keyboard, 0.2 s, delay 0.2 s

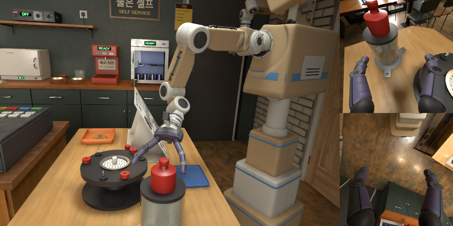R 468 6 1500, 0 100 0, -83 0 -56, 126, tips 0 -74 146, 0 74 147. L -19 319 573, -24 51 -82, -96 0 28, 126, tips 0 75 146, 0 -74 147. Base. Camera 480, 1 27 96, 100 -4 0

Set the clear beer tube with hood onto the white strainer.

L> d8 f7 s6 k2 q2
